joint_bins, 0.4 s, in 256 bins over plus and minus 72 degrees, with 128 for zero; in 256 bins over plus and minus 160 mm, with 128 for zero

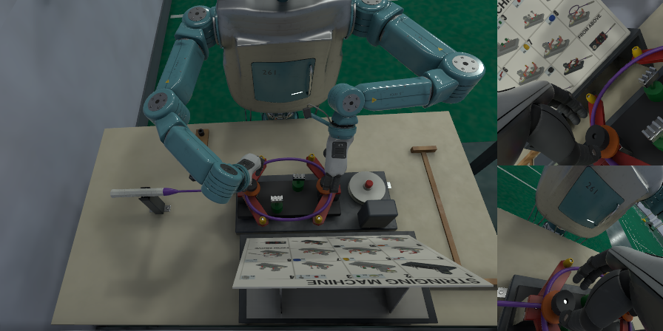R joints 95 19 -75 61 116 -108 -99, 507 -112 213, 0 1 -100, -85 52 0, 44, tips 15 18 124, 24 76 125, 7 76 125. L joints 100 37 -85 120 56 -86 78, 507 104 214, 0 0 -100, -100 8 0, 44, tips 15 -17 124, 24 -76 126, 6 -76 125. Torso joints 249. Base. Camera 868 -49 972, -47 -8 -88, 0 100 -9

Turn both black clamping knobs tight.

124 128 127 129 125 130 126 115 128 128 128 128 128 128 128 128 128 124 128 126 128 122 130 130 117 128 128 128 128 128 128 128 128 128 128 128 128 128
